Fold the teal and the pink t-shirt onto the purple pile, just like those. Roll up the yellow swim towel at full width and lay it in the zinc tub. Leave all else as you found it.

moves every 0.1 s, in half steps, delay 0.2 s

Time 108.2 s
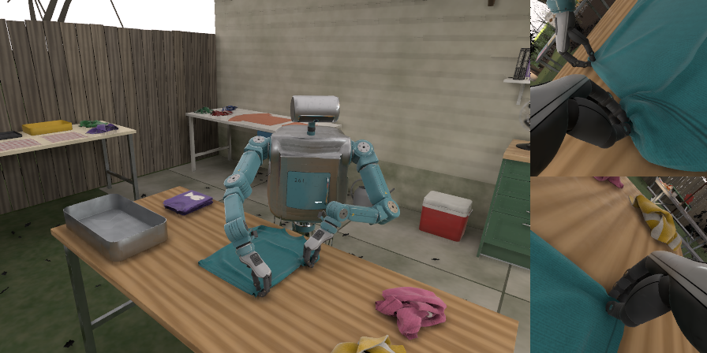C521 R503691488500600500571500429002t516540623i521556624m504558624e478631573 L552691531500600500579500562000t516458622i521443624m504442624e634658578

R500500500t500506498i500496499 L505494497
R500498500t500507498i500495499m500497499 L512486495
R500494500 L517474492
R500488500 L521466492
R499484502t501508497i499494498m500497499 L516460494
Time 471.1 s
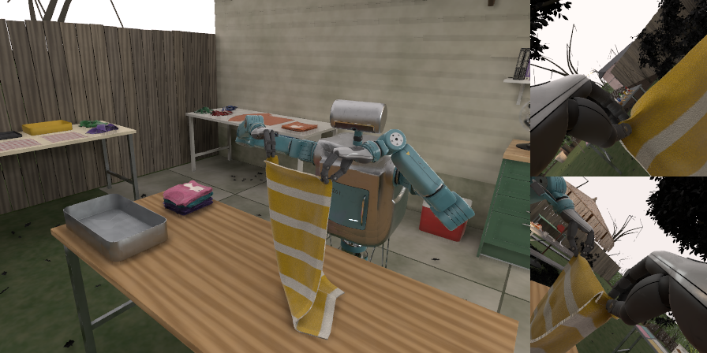C521 R509582537516572433517431430001t517542622i520558625m504558625e483595650 L551584484446581479576558528000t516459623i521444625m504444624e646609482

R496420501492502498500 L520416516496500513500e501458502
R496420501492502498500 L520414516494500513500
R496416501492502500500 L519414514494500513500
R494416498492502500500e507466477 L519414514496500513500
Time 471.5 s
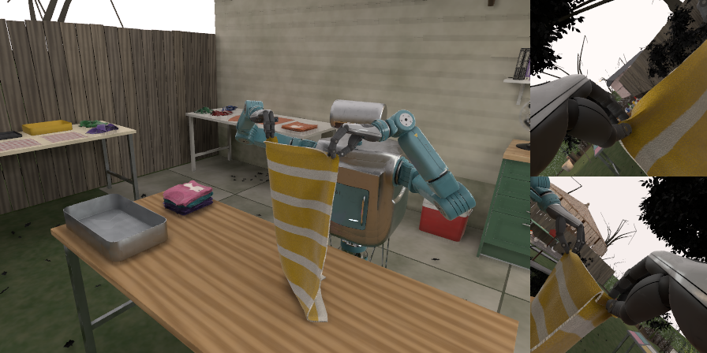C521 R508563538517568429515427434001t517542622i520558625m504558625e483590646 L556563488438575476570566526000t516458623i521443625m504444625e645600483

R494416498492502498500e509462476 L516414515496500513500
R496418499492502498500e510464474 L516416515494500513500
R496424499492500498500e510468474 L514426515495500511500
R497434497494500500500 L511436512497500510500
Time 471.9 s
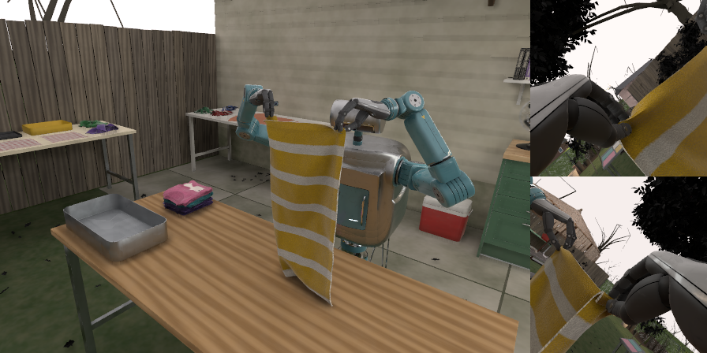C521 R507547537517565425514424437001t517542622i520558625m504558625e485583640 L559547490432569474564573524000t516458623i521443625m504444625e643591485

R497450497494502500500 L508452509498500508500
R498468499 L507466506498500506500
R498484499 L503482503499500504500
Li499511496
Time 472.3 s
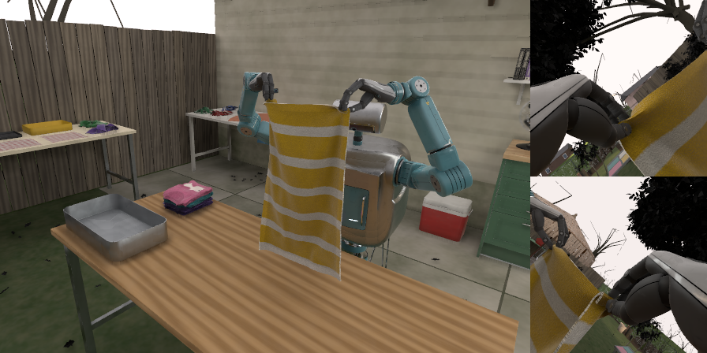C521 R507536537517562423513421440001t517542622i520558625m504558625e486578636 L561536492428565473561576522000t516458623i521443625m504444625e641585487

hold
R500500500
hold
hold
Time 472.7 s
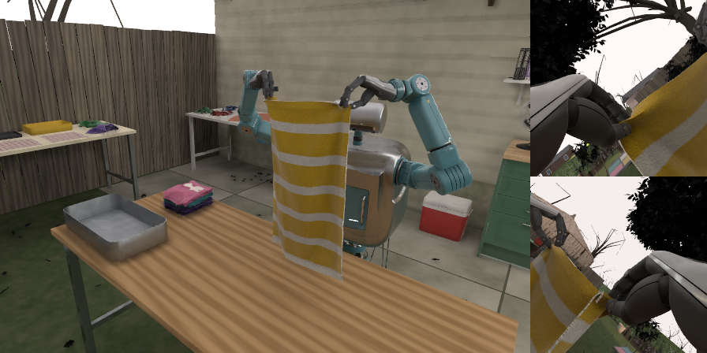C521 R506535537516562423513421440001t517542622i520558625m504558625e487578636 L561535493428564473560577522000t516458623i521443626m504444625e641585487

hold
hold
hold
hold
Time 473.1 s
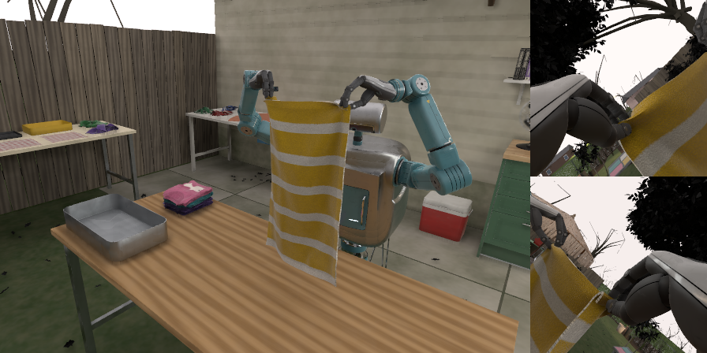C521 R506535537516561423513421440001t517542622i520558625m504558625e487578636 L561535493428564473560577522000t516458623i521443626m504444625e641585487

hold
hold
hold
hold
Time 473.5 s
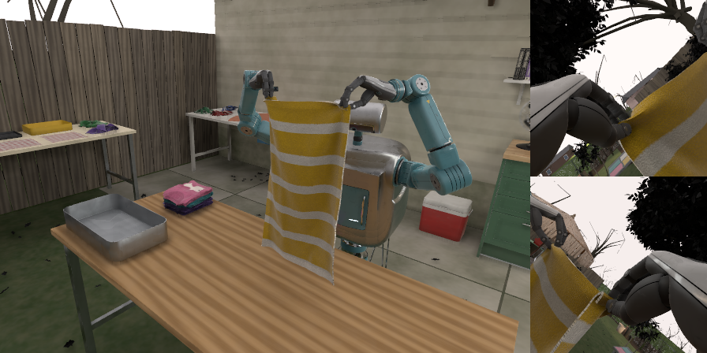C521 R506535537516562423513421440001t517542622i520558625m504558625e487578636 L561535493428564473560577522000t516458623i521443626m504444625e641585487

hold
hold
hold
hold
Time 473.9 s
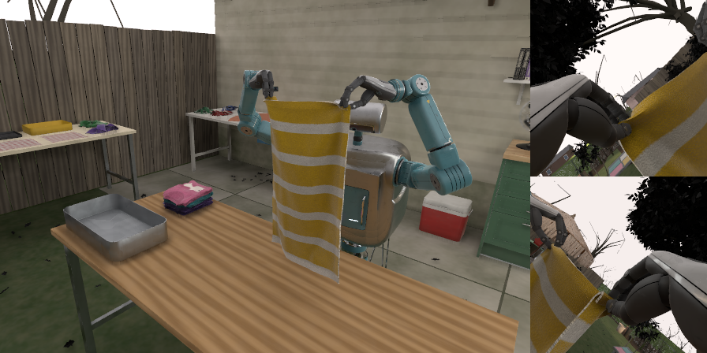C521 R506535537516562423513421440001t517542622i520558625m504558625e487578636 L561535493428564473560577522000t516458623i521443626m504444625e641585487

hold
hold
hold
hold
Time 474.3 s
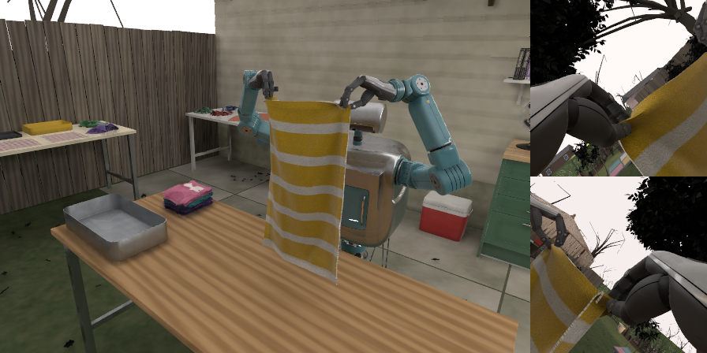C521 R506535537516562423513421440001t517542622i520558625m504558625e487578636 L561535493428564473560577522000t516458623i521443626m504444625e641585487

hold
hold
hold
hold
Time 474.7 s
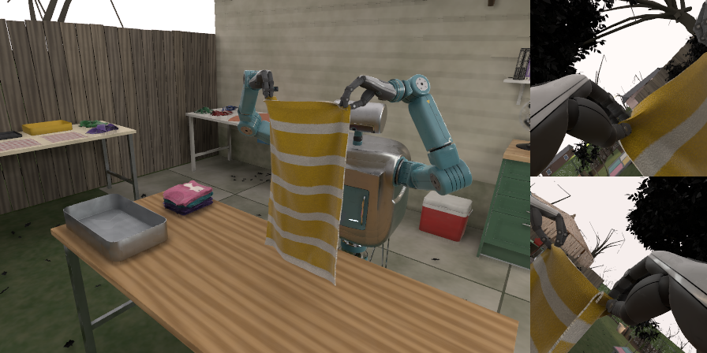C521 R506535537516562423513421440001t517542622i520558625m504558625e487578636 L561535493428564473560577522000t516458623i521443626m504444625e641585487

hold
hold
hold
hold
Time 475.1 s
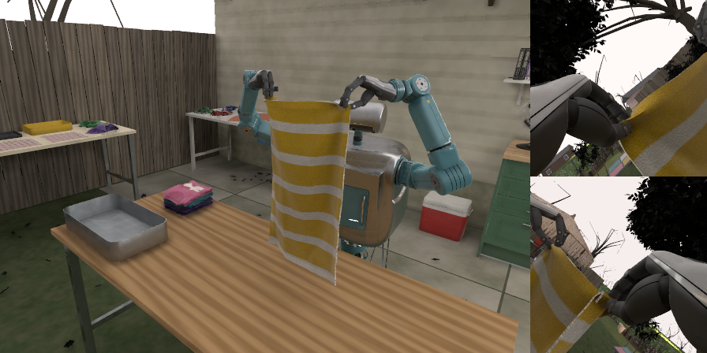C521 R506535537516562423513421440001t517542622i520558625m504558625e487578636 L561535493428564473560577522000t516458623i521443626m504444625e641585487

hold
hold
hold
hold
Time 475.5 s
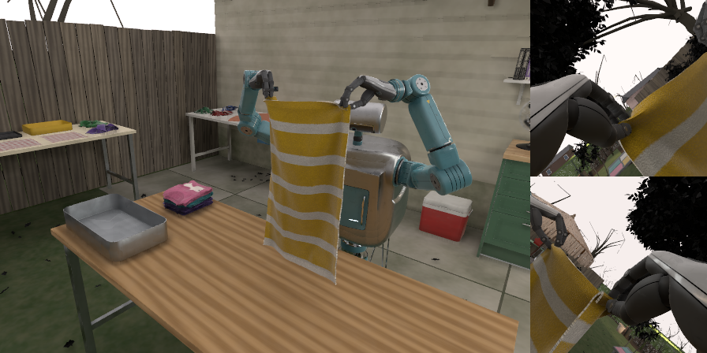C521 R506535537516562423513421440001t517542622i520558625m504558625e487578636 L561535493428564473560577522000t516458623i521443626m504444625e641585487

hold
hold
hold
hold
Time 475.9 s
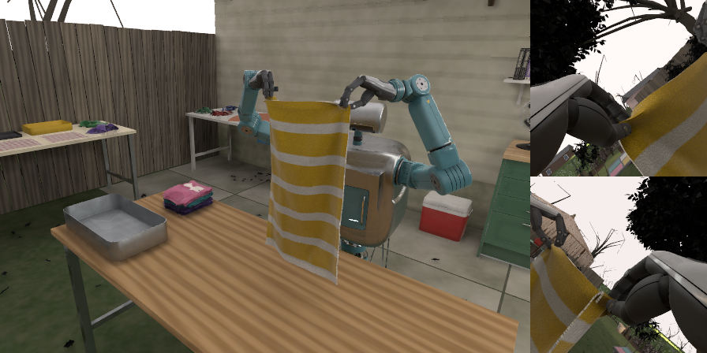C521 R506535537516562423513421440001t517542622i520558625m504558625e487578636 L561535493428564473560577522000t516458623i521443626m504444625e641585487

hold
hold
hold
B498499500
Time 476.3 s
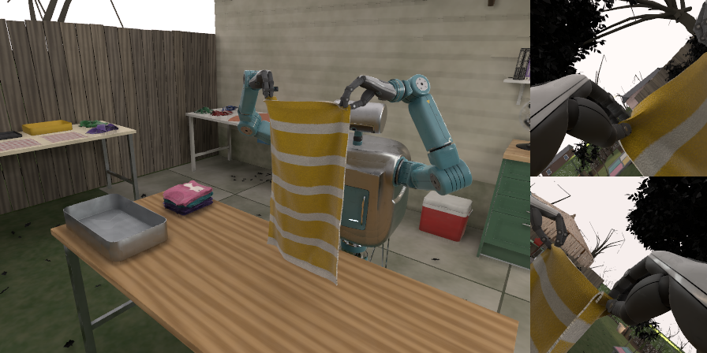C521 R506535537516562423513421440001t517542622i520558625m504558625e487578636 L561535493428564473560577522000t516458623i521443626m504444625e641585487

B491495500
B479490499
B466484499
B456479499
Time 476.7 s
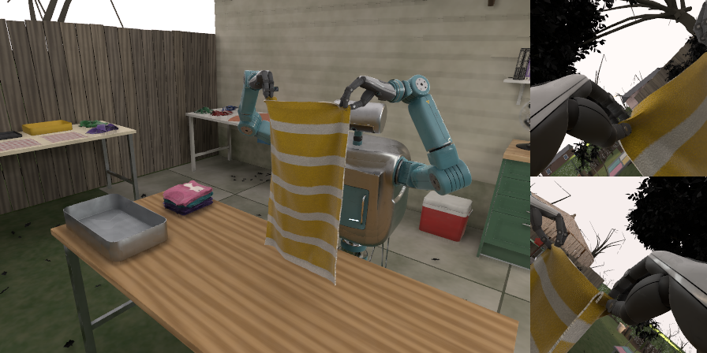C521 R508536542516562423513421440001t517542622i520558625m504558625e488578640 L562536498428564474560577522000t516458623i521443626m504444625e642585491

B450476499
B447474499
B447474499
B449475499
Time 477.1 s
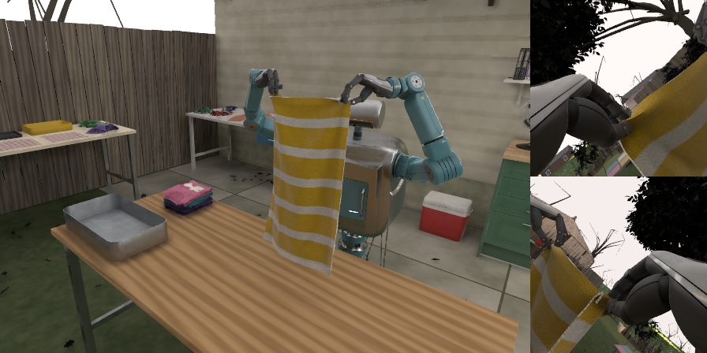C521 R514535568516562423513421440001t517542622i520558625m504558625e493578664 L568535523428564474560577522000t516458623i521443626m504444625e647585514

Lt500489496 B455478499
B464482499
B474488499
B486494500
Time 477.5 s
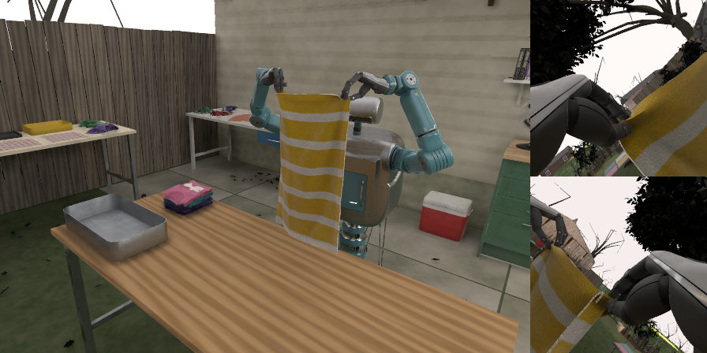C521 R518535589516561423513421440001t517542622i520558625m504558625e499578686 L572535545428564474560577522000t516458623i521443626m504444625e652585536

Lm501504498
hold
hold
hold
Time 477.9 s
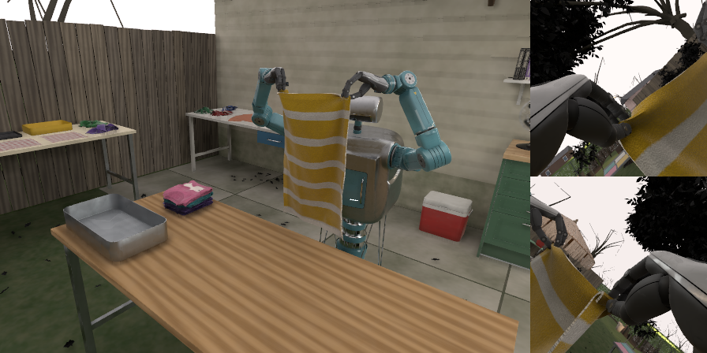C521 R519535590516562423513421440001t517542622i520558625m504558624e500578690 L573535546428564474560577522000t516458623i521443626m504444625e653585539

hold
hold
hold
hold
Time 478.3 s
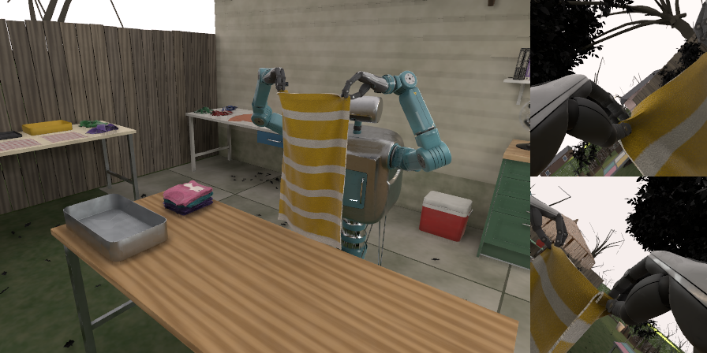C521 R519535590516562423513421440001t517542622i520558625m504558624e500578689 L573535546428564474560577522000t516458623i522443626m504444625e653585539

hold
hold
hold
hold
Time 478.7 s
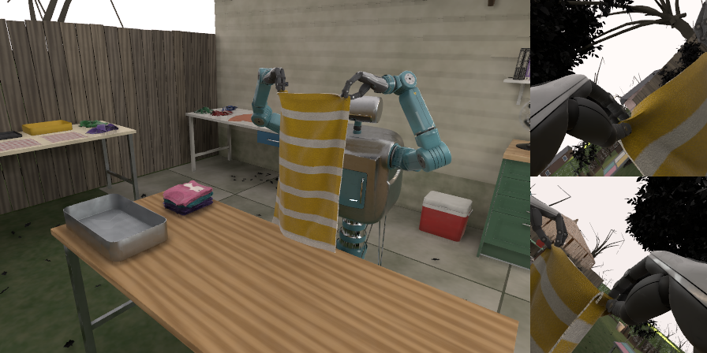C521 R519535590516561423513421440001t517542622i520558625m504558624e500578689 L573535546428564474560577522000t516458623i522443626m504444625e653585539

hold
hold
hold
R505502506 L505500506500502500500
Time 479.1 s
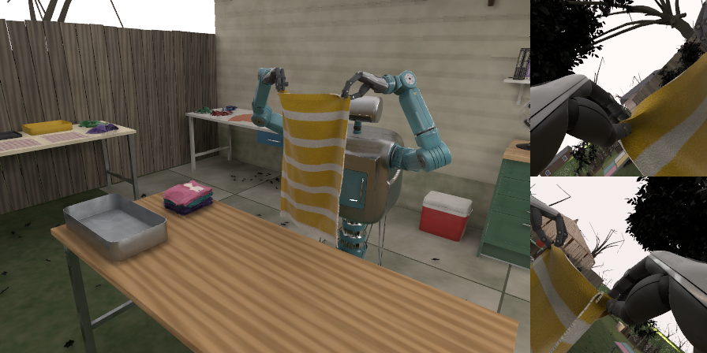C521 R519535590516562423513421440001t517542622i520558625m504558624e500578690 L573535546428564474560577522000t516458623i522443626m504444625e653585539

R509502511500498500500 L510502509
R513502519502496501500 L514504517500504500500
R517504522502494501500 L518506522501508498500
R521506527502494501500 L524506526501510498500
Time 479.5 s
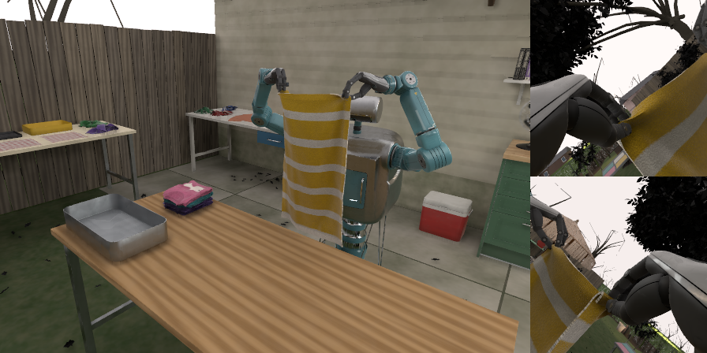C521 R521536592517562423514422439001t517542622i520558625m504558624e500578691 L575536548427564475560577521000t516458623i522443626m504444625e654585539

R524508530502494501500 L527506529501510498500
R526506533504492501500 L526506531501510498500
R526506533504492501500 L526506531501510498500
R524506530502492501500 L525508528501510498500
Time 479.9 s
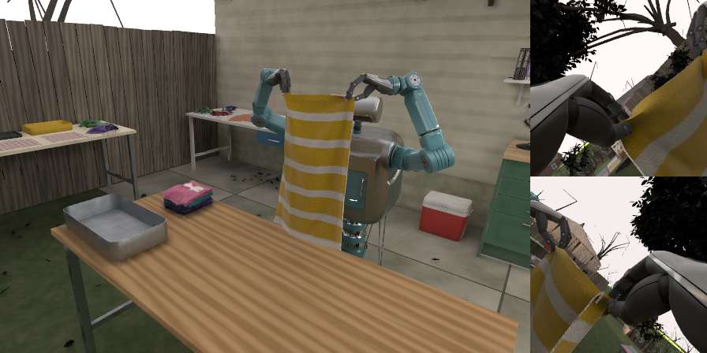C521 R526537599520563425517423439001t517542622i520558625m504558624e499580694 L580537554426565480563576517000t517458623i522443626m504444625e657586539

R524506530502492501500 L525508528501510498500t500489496
R524508530504492501500 L525508528501510498500
R524508530504494501500e502502521 L527506529501510498500
R524506530502494501500e503502524 L526506531501510498500
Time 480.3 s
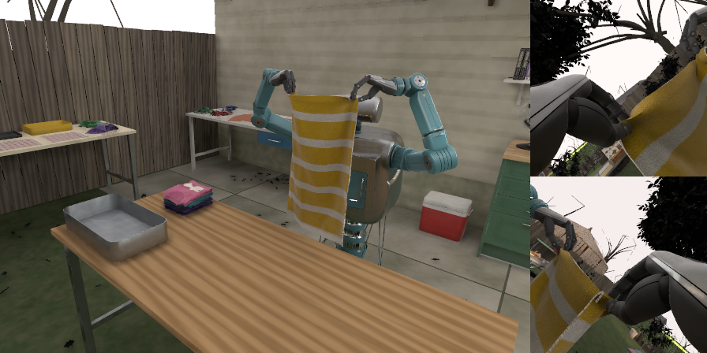C521 R531539605524565428521424438001t517542622i520558625m504557624e499581698 L585539560426566486565575512000t517458623i522443626m504444625e659587538

R526506531502492501500 L524506530501508498500
R521506527502494501500 L522506525501508498500
R518504522502494501500 L518504522501508498500
R513502519502496501500 L516504517
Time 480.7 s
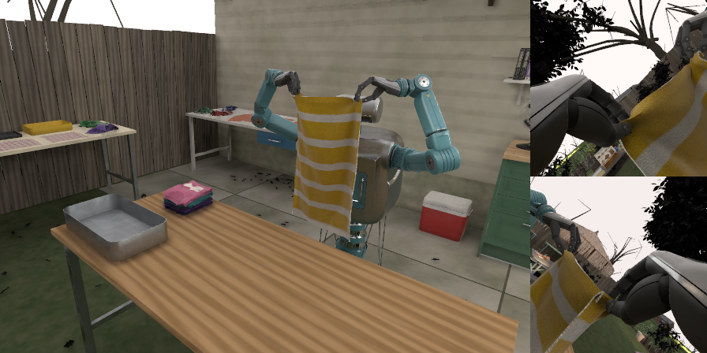C521 R537540612527566430524425438001t517542622i520558625m504557624e499582702 L591540567426567491566575508000t517458623i522443626m504445624e661588538

R509502513 L511502512500504500500
R505502506501498498500
hold
hold
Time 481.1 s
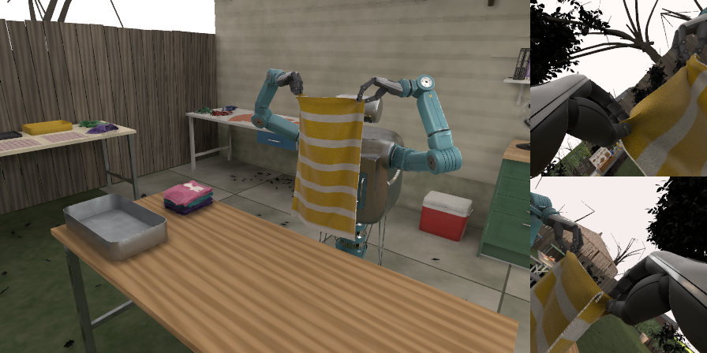C521 R539541614529567431525425438001t517542622i520558625m504557624e499583703 L593541569426567493567574506000t517458623i522443626m504445624e662588538

hold
hold
hold
hold
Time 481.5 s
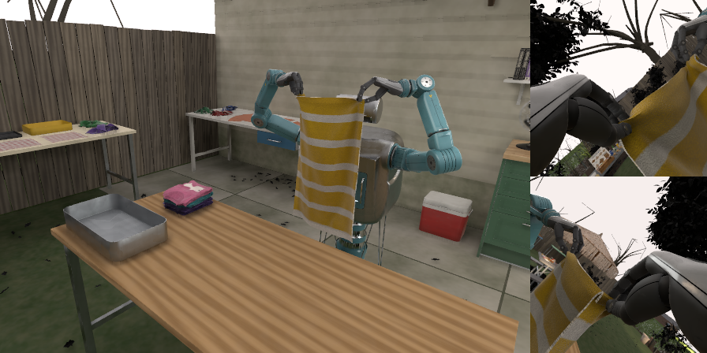C521 R539541614529567431525425438001t517542622i520558625m504557624e499583703 L593541569426567493567574506000t517458623i522443626m504445624e662588538

hold
hold
hold
hold
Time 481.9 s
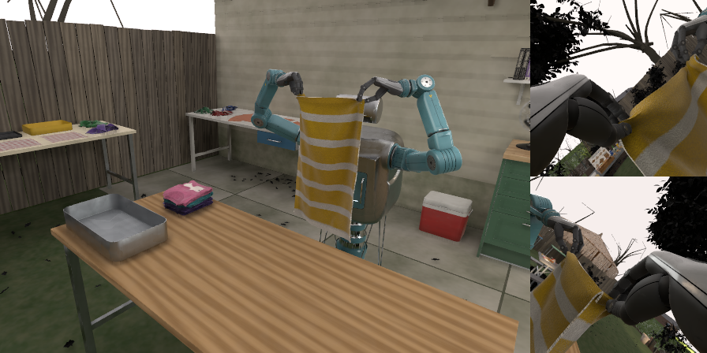C521 R539541614529567431525425438001t517542622i520558625m504557624e499583703 L593541569426567493567574506000t517458623i522443626m504445624e662588538

hold
hold
hold
hold
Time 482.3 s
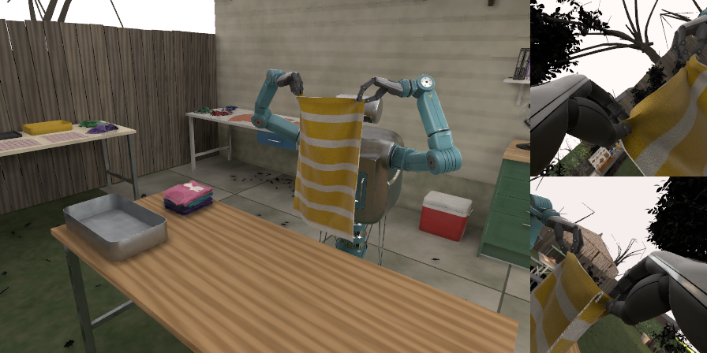C521 R539541614529567431525425438001t517542622i520558625m504557624e499583703 L593541569426567493567574506000t517458623i522443626m504445624e662588538

hold
hold
hold
hold
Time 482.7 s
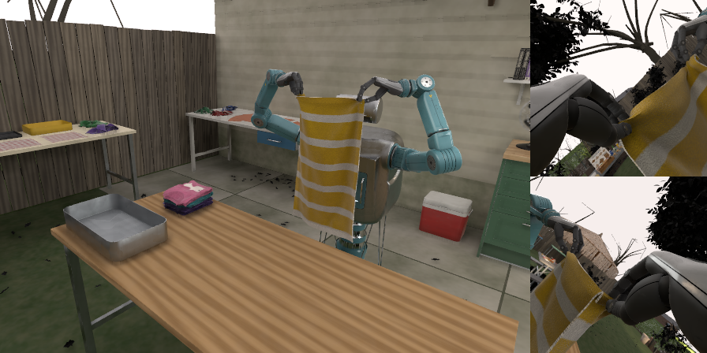C521 R539541614529567431525425438001t517542622i520558625m504557624e499583703 L593541569426567493567574506000t517458623i522443626m504445624e662588538

hold
hold
hold
hold
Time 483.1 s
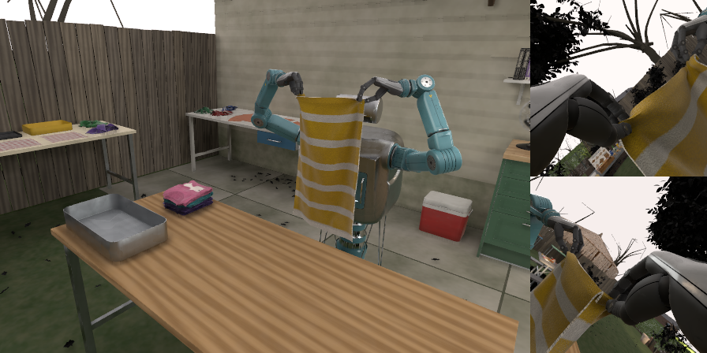C521 R539541614529567431525425438001t517542622i520558625m504557624e499583703 L593541569426567493567574506000t517458623i522443626m504445624e662588538

hold
hold
hold
hold
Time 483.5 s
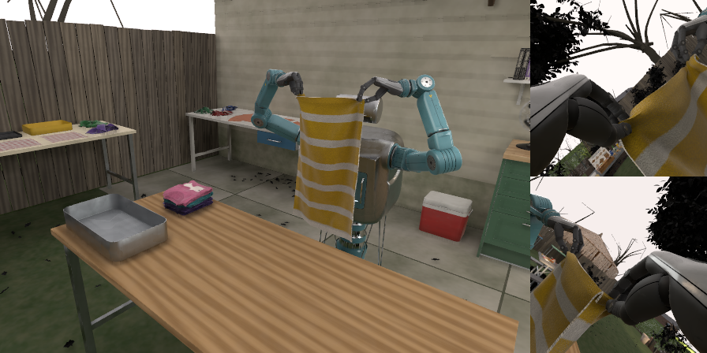C521 R539541614529567431525425438001t517542622i520558625m504557624e499583703 L593541569426567493567574506000t517458623i522443626m504445624e662588538

hold
hold
hold
hold
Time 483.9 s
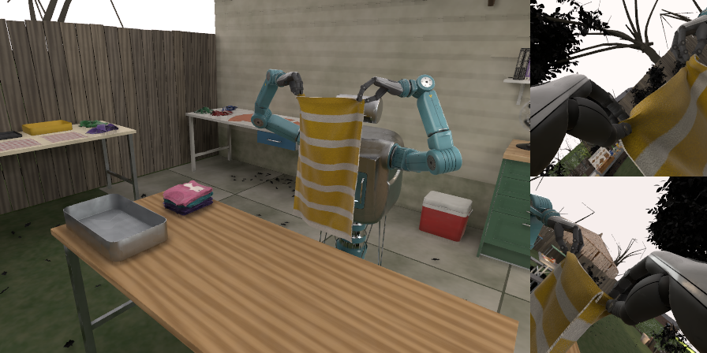C521 R539541614529567431525425438001t517542622i520558625m504557624e499583703 L593541569426567493567574506000t517458623i522443626m504445624e662588538

hold
hold
hold
hold
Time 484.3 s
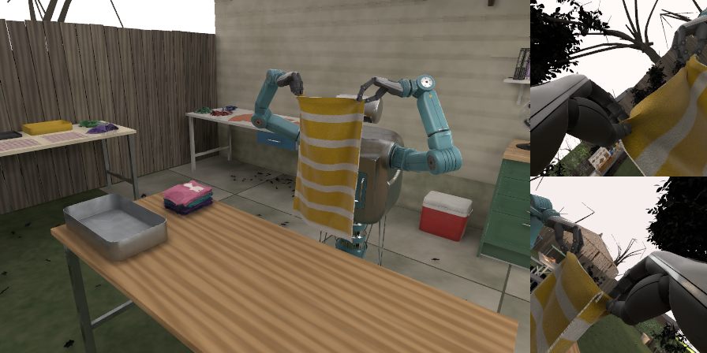C521 R539541614529567431525425438001t517542622i520558625m504557624e499583703 L593541569426567493567574506000t517458623i522443626m504445624e662588538

hold
hold
hold
hold
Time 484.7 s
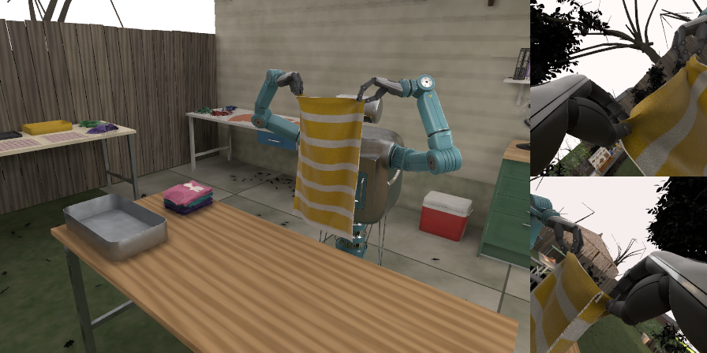C521 R539541614529567431525425438001t517542622i520558625m504557624e499583703 L593541569426567493567574506000t517458623i522443626m504445624e662588538

hold
hold
R500514500501500502500 L500514500501502498500
R500530500503498503500 L500530500501504496500
